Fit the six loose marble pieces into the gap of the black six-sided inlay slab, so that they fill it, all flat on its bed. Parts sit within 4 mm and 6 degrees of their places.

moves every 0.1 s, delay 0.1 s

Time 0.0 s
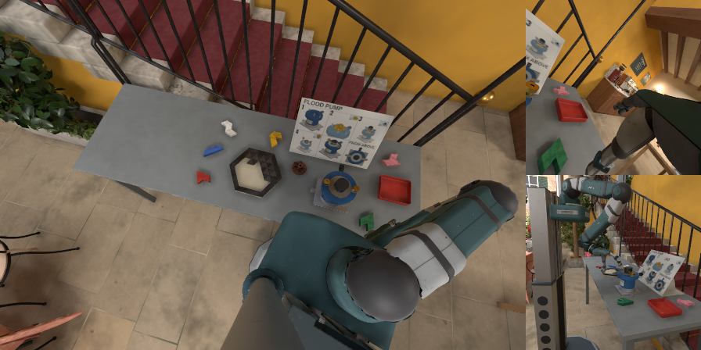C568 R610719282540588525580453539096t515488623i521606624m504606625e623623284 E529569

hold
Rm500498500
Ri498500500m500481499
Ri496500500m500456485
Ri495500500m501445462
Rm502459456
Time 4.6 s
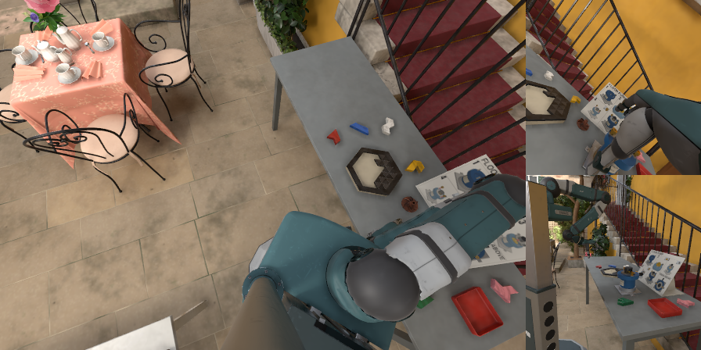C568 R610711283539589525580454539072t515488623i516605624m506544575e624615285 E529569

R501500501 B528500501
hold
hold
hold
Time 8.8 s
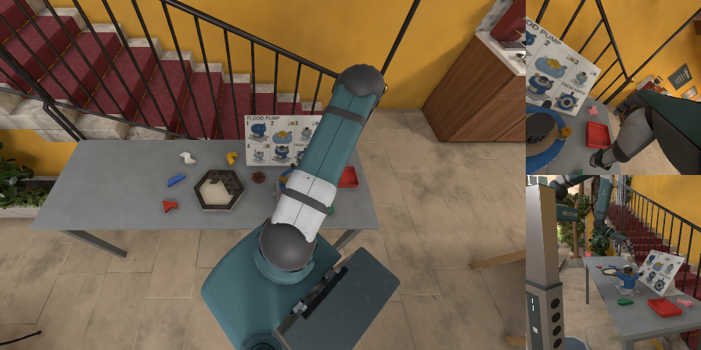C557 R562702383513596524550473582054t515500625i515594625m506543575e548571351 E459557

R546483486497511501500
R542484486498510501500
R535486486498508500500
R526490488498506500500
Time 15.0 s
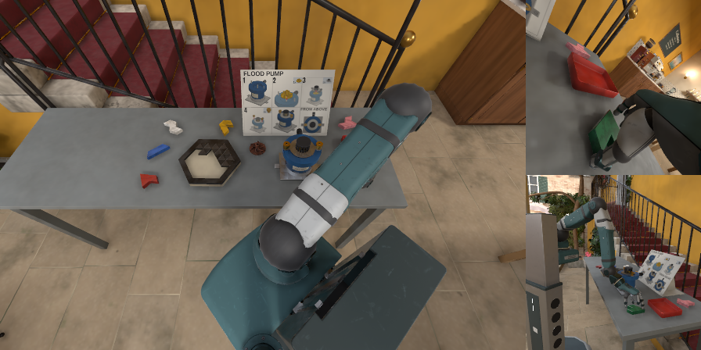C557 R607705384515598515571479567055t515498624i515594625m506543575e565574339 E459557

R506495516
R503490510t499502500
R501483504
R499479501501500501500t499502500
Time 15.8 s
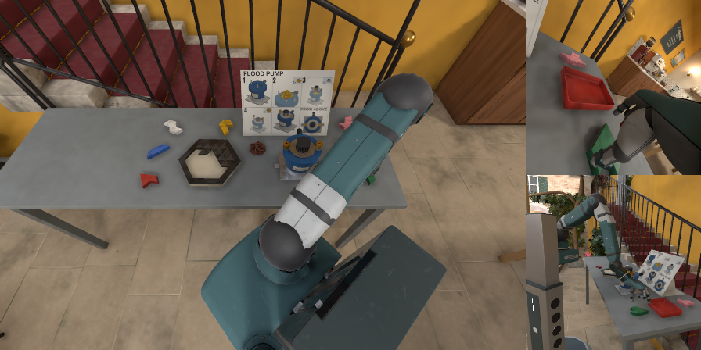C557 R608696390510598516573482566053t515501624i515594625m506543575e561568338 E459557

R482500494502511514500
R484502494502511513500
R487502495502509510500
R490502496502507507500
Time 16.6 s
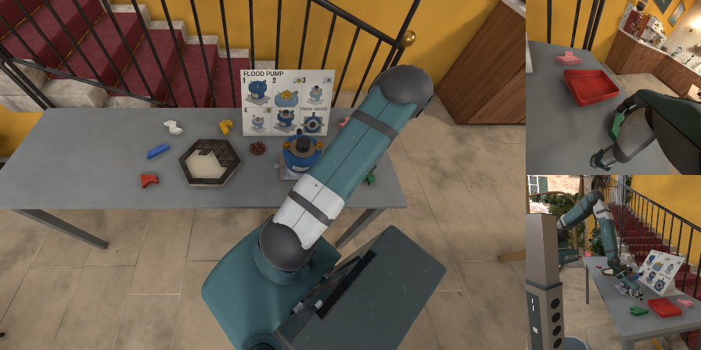C557 R597697387488597521588500548054t515499624i515594625m506543575e558564337 E459557

hold
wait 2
R506497502497499501500
R512495503494497502500
R518494504491495502500
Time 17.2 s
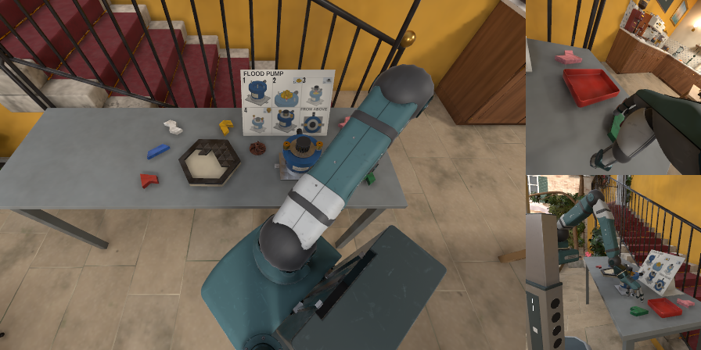C557 R599696387487598518587502549054t515499624i515594625m506543575e559563337 E459557

R522494504489493502500
R524495505488492502500
R524497505488490502500
R522500504489489501500
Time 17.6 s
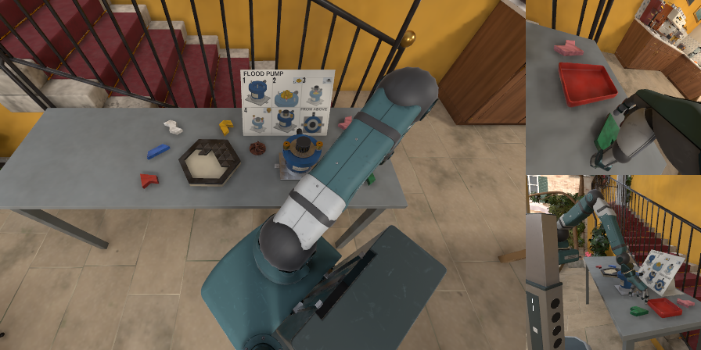C557 R607694388483599501581513556054t515499624i515594625m506543575e560564335 E459557

R519502503491490501500
R514502503493491501500
R510502502495493500500
hold
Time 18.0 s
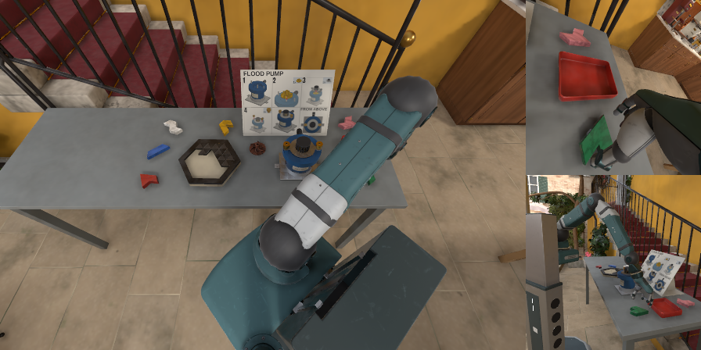C557 R614695389483597486573522565054t515499624i515594625m506543575e563569336 E459557

R502500500
R500499500500500500500
hold
R500500500
hold
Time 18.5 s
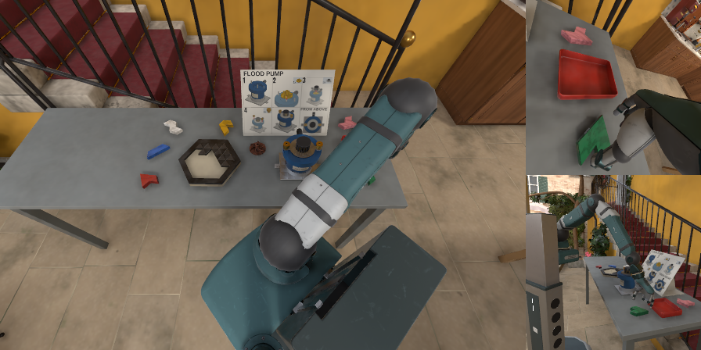C557 R615695389483597484571523566054t515499624i515594625m506543575e564570337 E459557

hold
R500509500
R500519499
R499524499
R497522500500499500500
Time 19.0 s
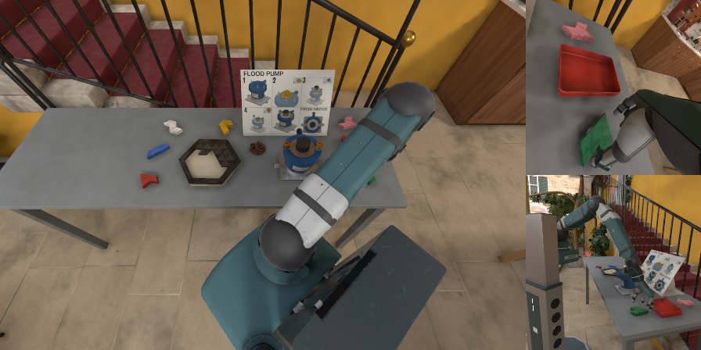C557 R615700389483597484571523566054t515499624i515594625m506543575e565572337 E459557

R488514501500498500500
R480506501500497500500
R475501501500497500500
R474500500500496500500
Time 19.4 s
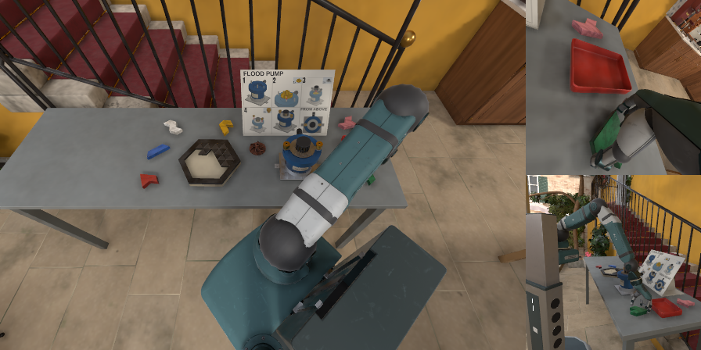C557 R610705389484597484569523568055t515499624i515595625m506543575e565575340 E459557

R474500497500496500500i501498500
R475500494500497500500
R475500491500498500500
R477499489
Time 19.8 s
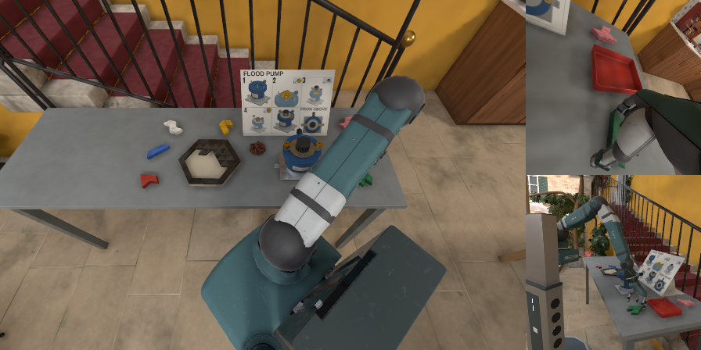C557 R599705388485597483566523572054t515499624i515594625m506543575e561571341 E459557

R479500486500499500500
R481500484
R483500481
R485499479i500499501
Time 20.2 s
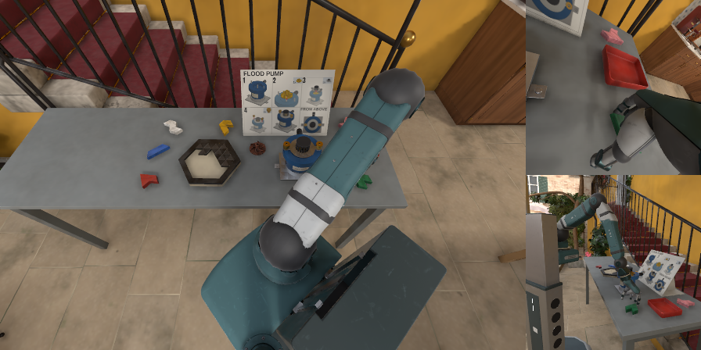C557 R591705381485598483565522573054t515499624i516594625m506543575e558567340 E459557

R489500478499502501500
R492499478500503501500
R494496481i499498500
R496491487500501500500
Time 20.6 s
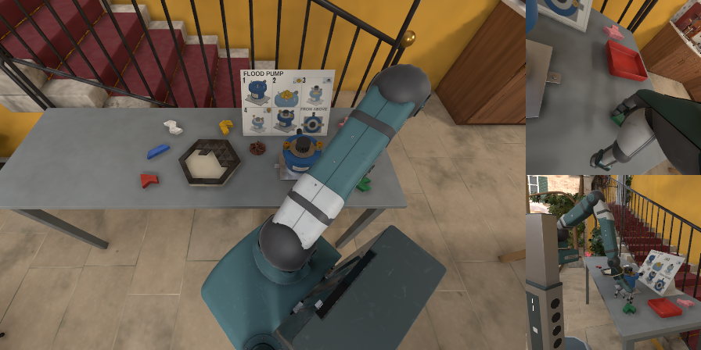C557 R586704373484597484567523571054t515499624i516594626m506543575e558564338 E459557

R499484494
R501479498
R507483501500496497500i500501500
R514490502501493493500
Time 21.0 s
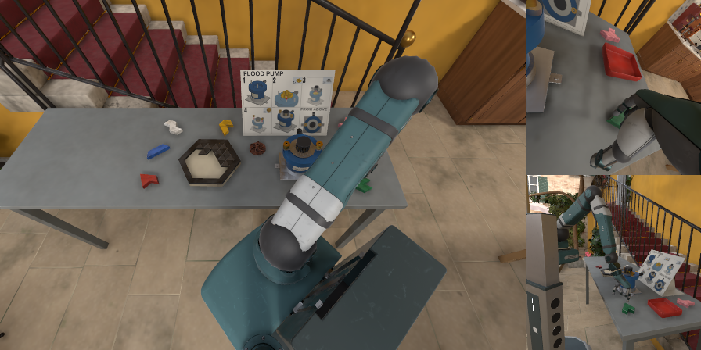C557 R586698370485598484567522571054t515499624i515593626m506543575e556558334 E459557

R520495504501490490500
R524496505502490488500
R525499504503491488500
R524502504503493488500
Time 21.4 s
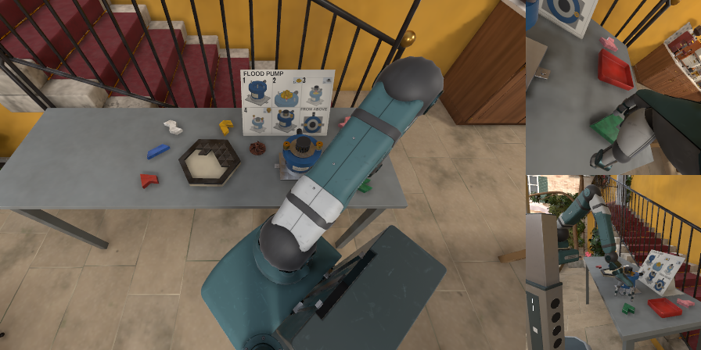C557 R595695372502599485559511580054t515499624i515594626m506543575e557558332 E459557

R521503504503495490500
R516503503502497492500
R509502501501498495500
hold
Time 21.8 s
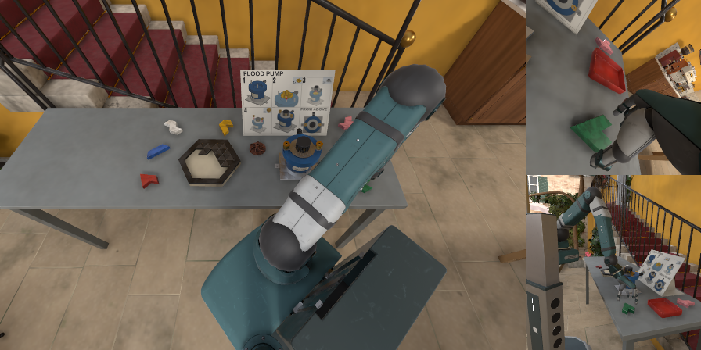C557 R603697374515598489555501584054t515499624i515594626m506543575e560561333 E459557

hold
hold
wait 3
R502506502t500503500i500499500
R504512504t501507501i501495501m500500498
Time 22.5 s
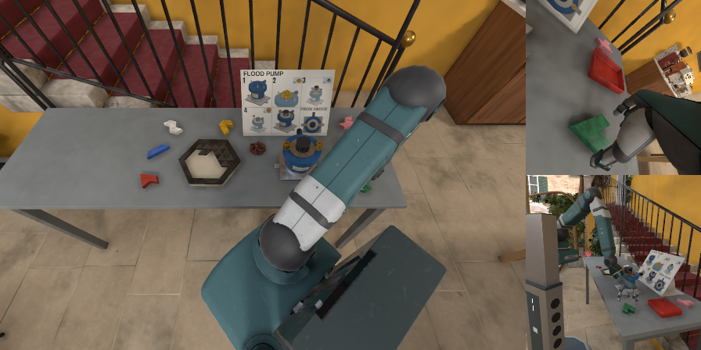C557 R604697374516598489554500584054t515500624i515593626m506543575e560561333 E459557

R504517504t500503500i500499500m500500499
R502517503t500507500i500494500m500500498
R501516502t500501500i500502500m500500501
R500515500t500497500i500502500
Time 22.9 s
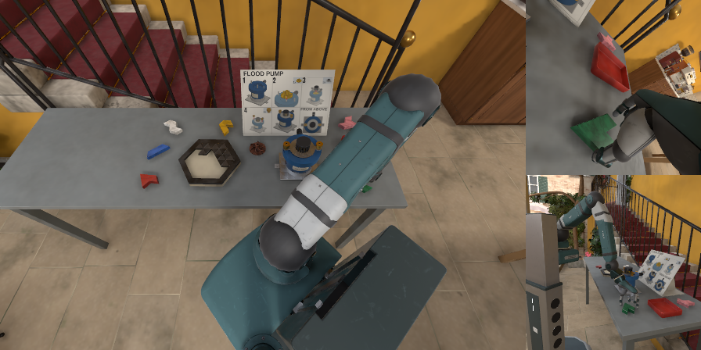C557 R605704375516598489554501584045t515506625i515589626m506544573e563567335 E459557

R500510500i500503499
hold
hold
Rt500503500i500495500
Ri500494500
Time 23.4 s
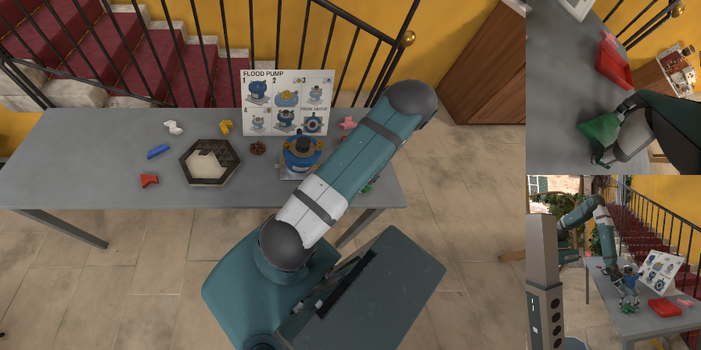C557 R605707375516598489554501584050t515502625i515592625m506544574e565570337 E459557

Rt500503500i500494500
Rt500503500i500495500
Rt500503500i500499500
Rt500503500
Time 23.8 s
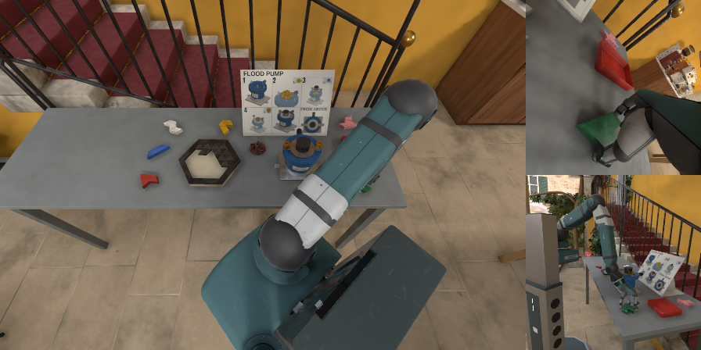C557 R605707375516598489554500584043t515506625i515585625m506544574e565570337 E459557

Rt500503500
Rt500501500i500496500
Rt500506500i500491500m500500498
Rt501511500i501486500m500500497
Rt501513499i501487499m500500497
Rt501514499i501487499m500500497
Rm500500497
Ri501487499m500500497
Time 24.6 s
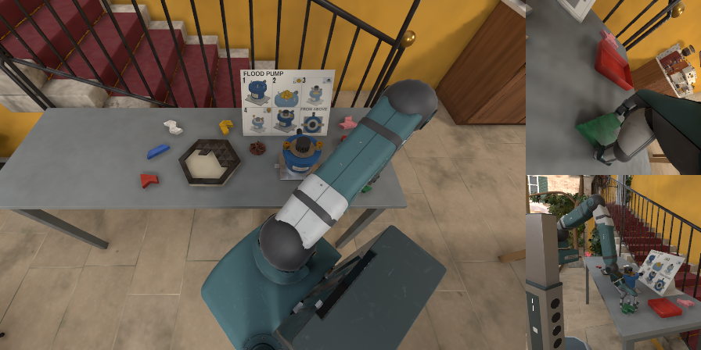C557 R605707375516598489554500584040t515508625i515583625m506544571e565570337 E459557

Rm500500497
R499500500500500500500
R499500500499496498500m500500497
R498500501497492495500
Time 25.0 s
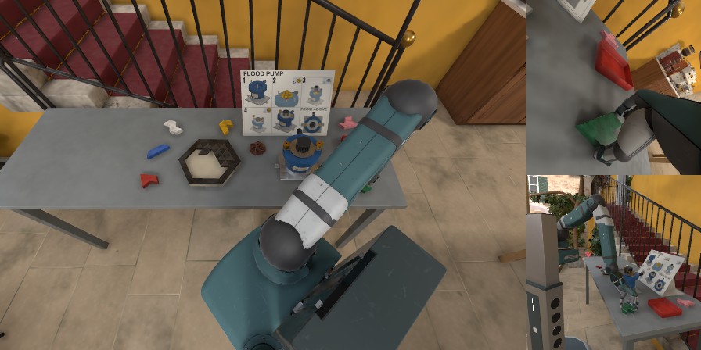C557 R605707375517598489554500584040t515508624i515583625m506544567e565570337 E459557

R498500501496489492500t500513499m500500497
R498500501496488491500
R498500500496487491500
R497500500496488490500m500501499
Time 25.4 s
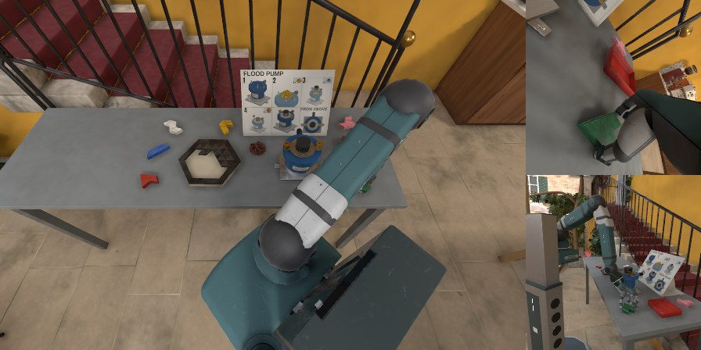C557 R605707375529595487540500592040t516508624i515583625m506544564e564571338 E459557

R497501500496488490500
R498501500497491492500
R499499500500498498500
R501497500502505505500
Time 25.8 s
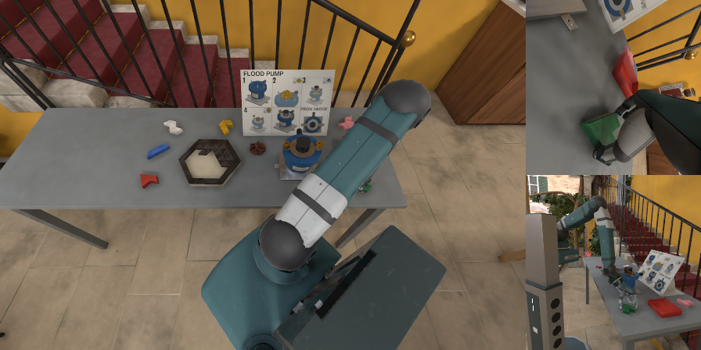C557 R605707375542590488526501596040t516508624i515583625m506545563e564572339 E459557

R502496500503509509500
R502495501503511509500
R502493500503511509500
R502490500503509507500
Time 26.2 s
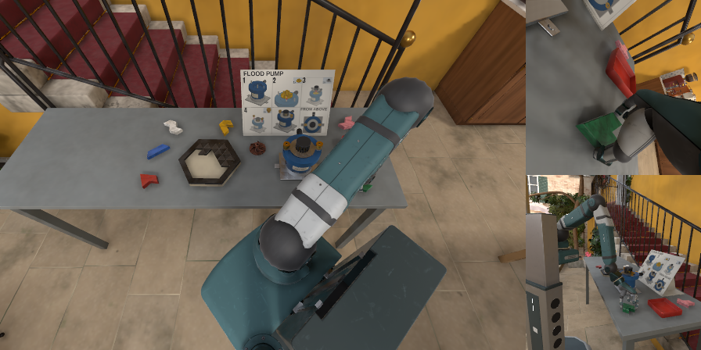C557 R604706376530595487539500592041t515508624i515583625m506545563e563570338 E459557

R501483500502505504500
R500478499
R500476499
R500479500500500500500
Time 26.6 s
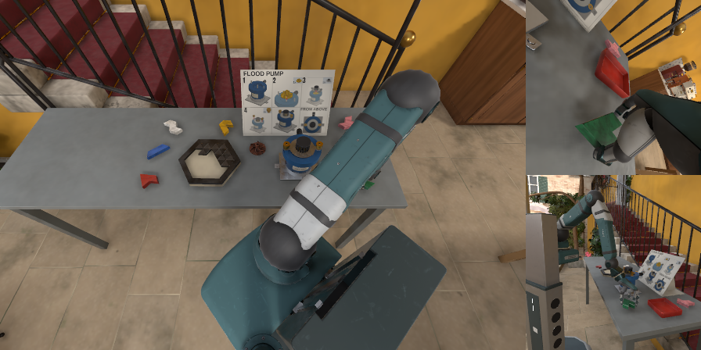C557 R605699376524596487545501590041t515508624i515583625m506545563e561565335 E459557

R500487500
hold
hold
hold
R492491501500499500500
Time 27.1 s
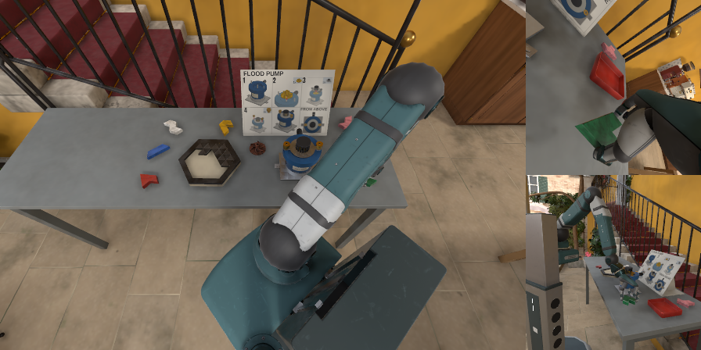C557 R605694376524596487545501590041t515508624i515583625m506545563e559560333 E459557

R483482502500497500500
R473472502500496500500
R467466503500494500500
R463462504500493500500
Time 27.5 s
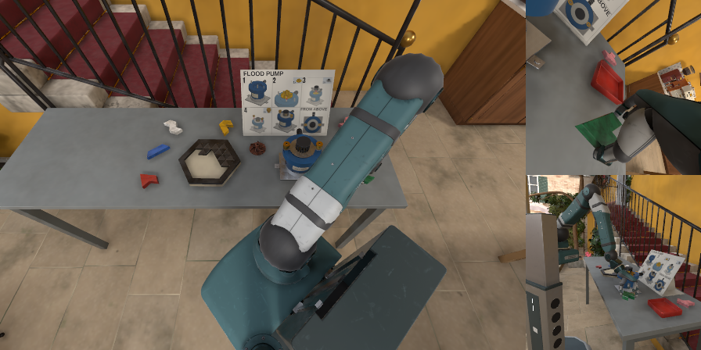C557 R599688376525596488541500591041t515508624i515583625m506545563e554554331 E459557

R460462504500492500500
R457463504500492500500
R455464505500491501500
R454466505499490501500
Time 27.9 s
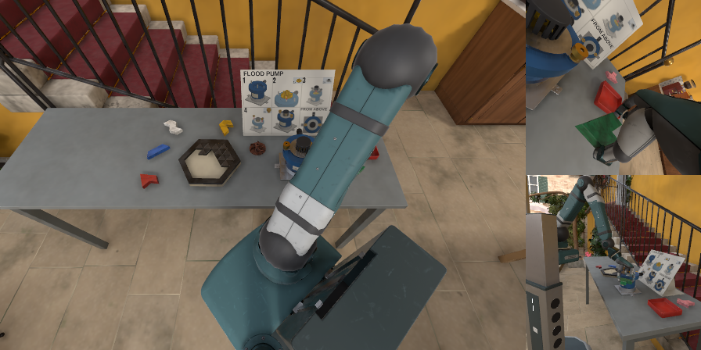C557 R583672378527596492531500595041t515508624i515583625m506545563e540541324 E459557

R452468505499489501500
R450471506500488500500
R448473506500488500500
R447477506500487501500
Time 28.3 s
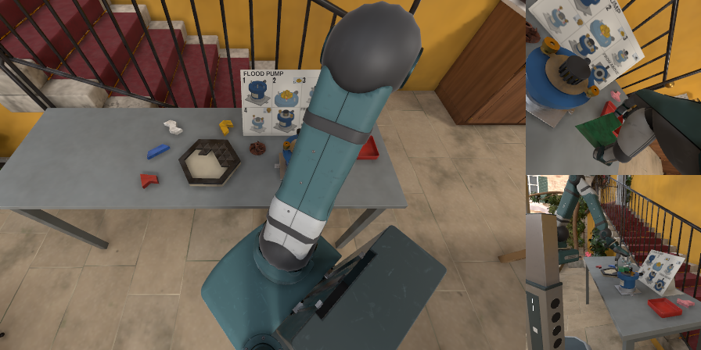C557 R564659380528596495516500599041t515508624i515583625m506545563e525533313 E459557

R445479506500486501500
R444482506500485501500
R442485506500485501500
R441489506500484501500
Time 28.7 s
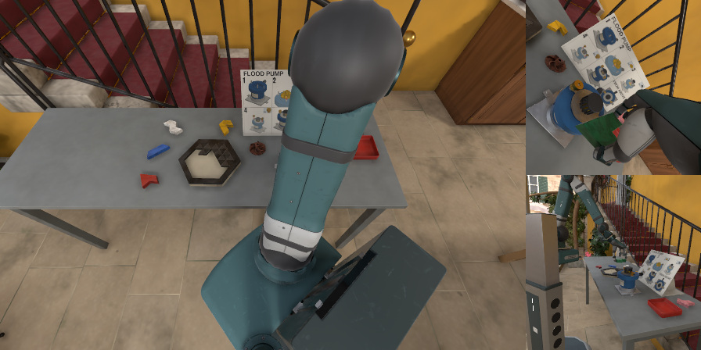C557 R543650382528596501497500600041t515508624i515583625m506545563e515528303 E459557

R441491506500484501500
R440494506499483501500
R439497506500483501500
R439500506500483501500
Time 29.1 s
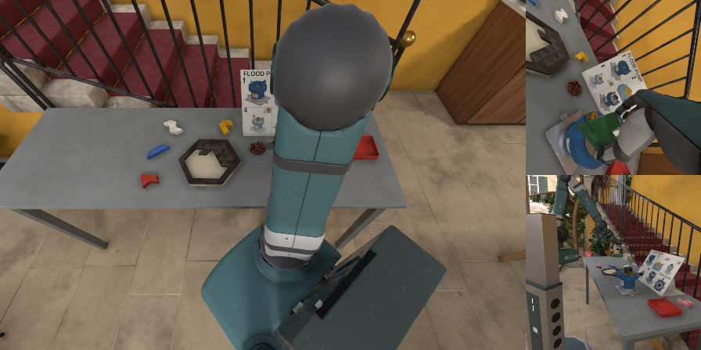C557 R520647385528596507474501597041t515508624i515583625m506545563e511527298 E459557

R439502505500484501500
R440504505500484501500
R440507505500484501500
R440510505500485501500
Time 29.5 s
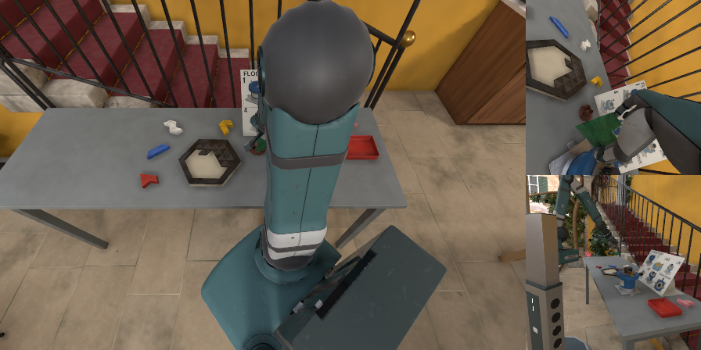C557 R497647387525596513453501588041t515508624i515583625m506545563e508528301 E459557

R440512505500486501500
R441515504500486501500
R442518503500487501500
R444522503500488501500
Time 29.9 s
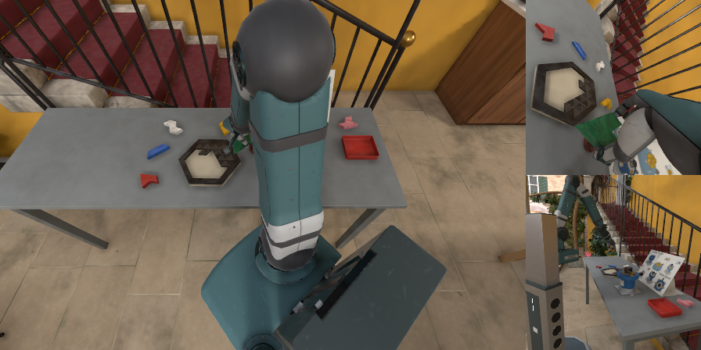C557 R474652390522596518436501577041t515508624i515583625m506545563e502531310 E459557

R446526503500489501500
R449530503500490501500
R452534503501491501500
R454537503501492501500
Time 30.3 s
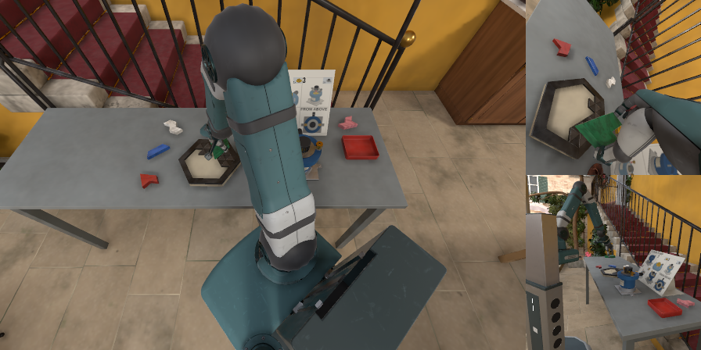C557 R454663392519596520425501566041t515508624i515583625m506545563e491537322 E459557

R456539502500492501500
R457540502500493501500
R459540502500493501500
R461538502501494501500
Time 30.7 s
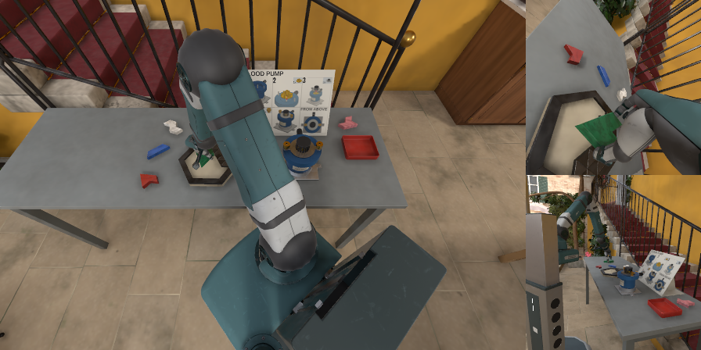C557 R436679394516596523418501557041t515508624i515583625m506545563e477549334 E459557

R465536501501494501500
R476532500
R488527500500498500500
R496516499
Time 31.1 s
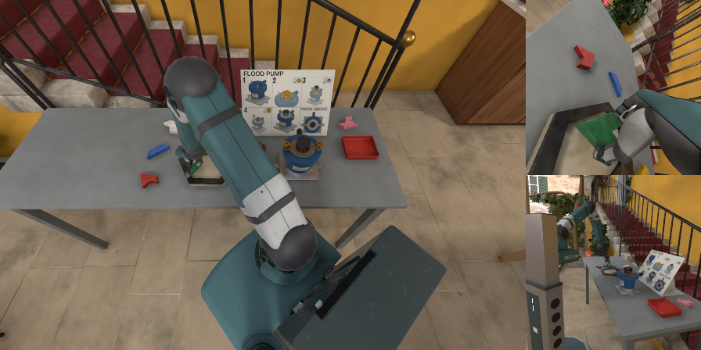C557 R423693395514596524414500551041t515508624i515583625m506545563e467563340 E459557

R498505499
hold
hold
hold
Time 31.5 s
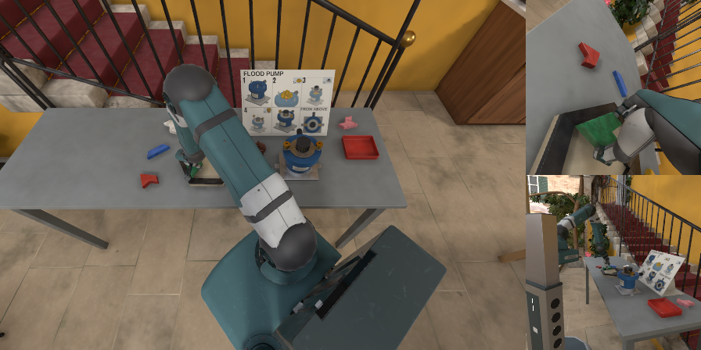C557 R422698395514596524414500551041t515508624i515583625m506545563e465566342 E459557

hold
hold
R500500502
R500500504
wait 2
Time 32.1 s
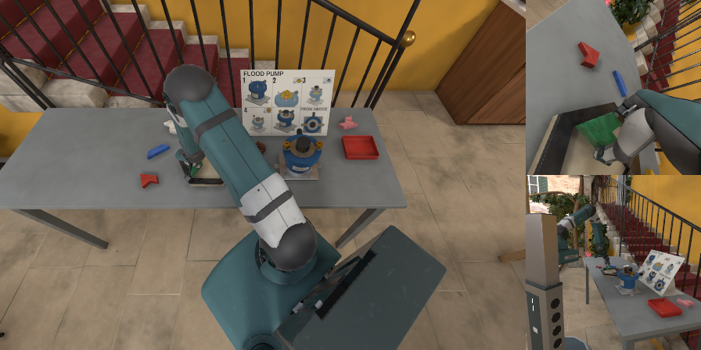C557 R422698396515596524414500551041t515508624i515583625m506545563e465566342 E459557

hold
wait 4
R500500501
R500500501500499499500
R500501500t499513500
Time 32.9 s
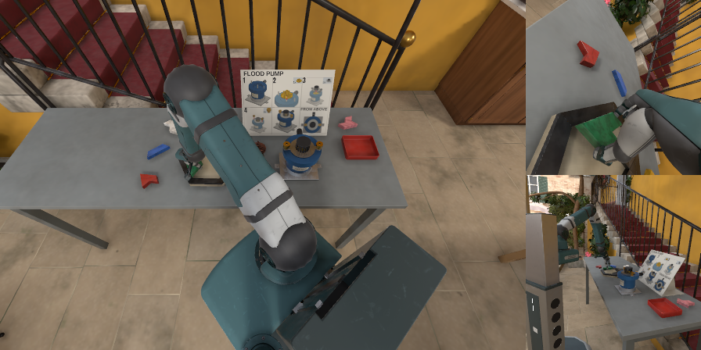C557 R422698396515596524414500551041t515508624i515583625m506545563e465567342 E459557

R500502500
R500504500
R500505500
R500505500
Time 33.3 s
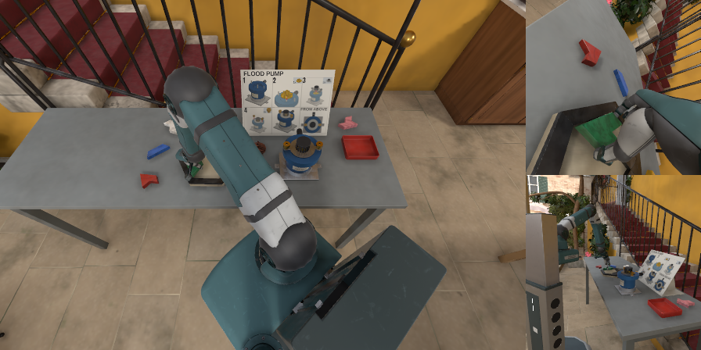C557 R422699396515596525413501550041t514508625i515583625m506545563e464568343 E459557

R500505500
R500505500
R500504500
R500502500
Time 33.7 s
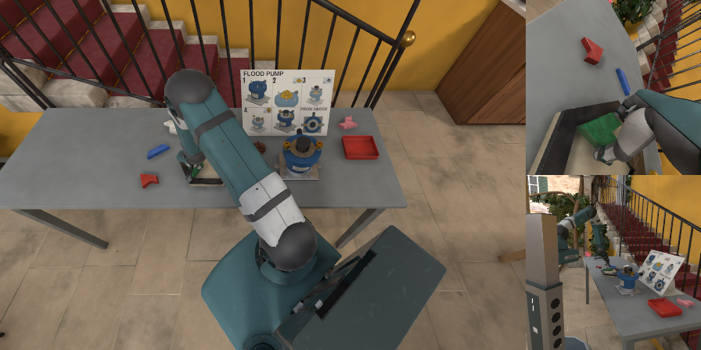C557 R422702396515596524413501550041t514508625i515583625m506545563e463570344 E459557

hold
Rt501514499
hold
hold
R500499499
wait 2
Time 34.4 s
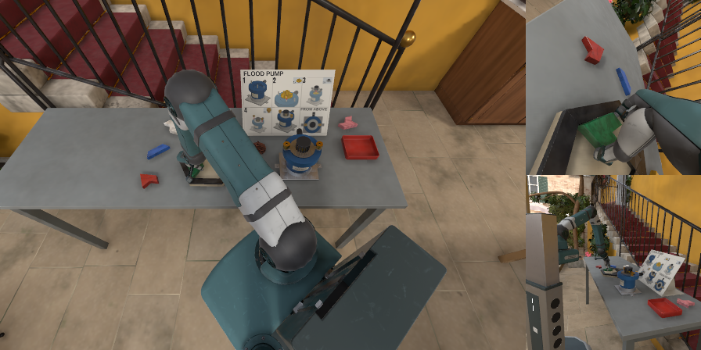C557 R422702396515596525413501550040t514508625i515583625m506545563e463570344 E459557

hold
R499500500t501507500i501493500
Rt499500500i500499500
Rt500498500i500502500
Rt500496500i500504500
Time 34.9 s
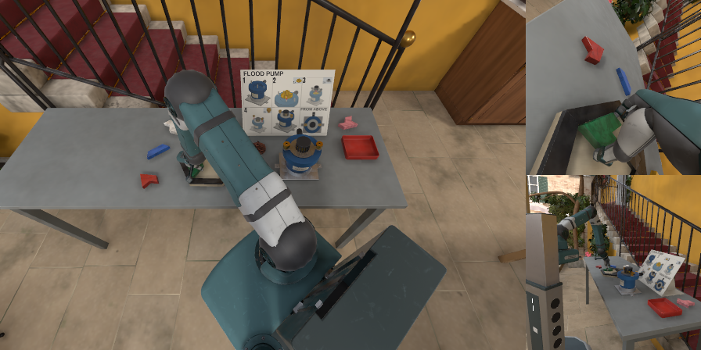C557 R422702396515596525413501550042t514507625i515583626m506545563e463570344 E459557

hold
R501500500
R501495500t500501500i500502500
R501487500
R500481500t500501500i500502500m500499504
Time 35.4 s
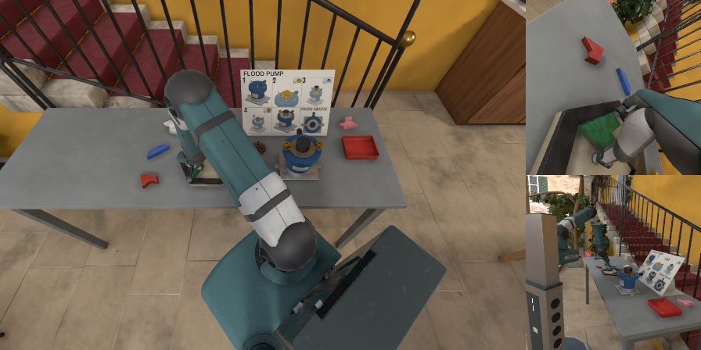C557 R422702396515596525413501550047t514504625i515587626m506545563e463570344 E459557

R500480500i500502500m500500506
R500484500t501500500m500500506
R500491500m500500506
R501498500500500500500m500499505
